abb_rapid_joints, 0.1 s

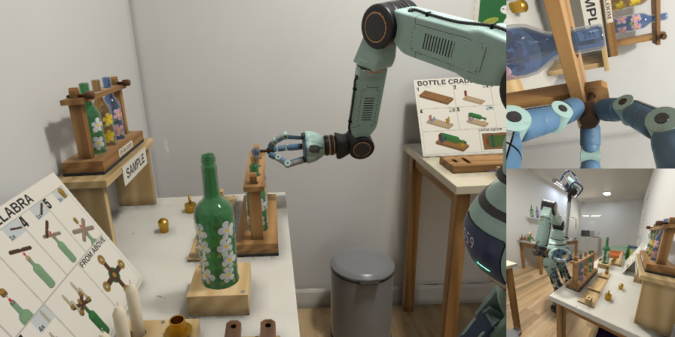R joints 60 63 97 -60 -85 58, 462 -437 184, 100 0 -3, 3 -65 76, 11, tips 0 -15 145, 11 6 144, -12 7 145. Torso joints 290. Base. Camera 453 730 507, 6 -95 -31, -100 -4 -6
MoveAbsJ [59.8,63.0,96.7,-60.0,-84.7,58.4], vmax, fine, tool0;
g_MoveTo 11.4;
Set_thumb [0.0,-14.6,144.7];
Set_index [11.2,6.3,144.1];
Set_middle [-11.9,6.6,144.5];
Set_torso [289.8];
Set_base [0.0,0.0,0.0];

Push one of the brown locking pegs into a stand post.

MoveAbsJ [59.4,63.0,96.4,-59.6,-84.4,58.6], vmax, fine, tool0;
g_MoveTo 0.0;
Set_thumb [0.0,4.2,133.3];
Set_index [-8.9,-6.5,130.0];
Set_middle [11.2,-9.3,126.5];
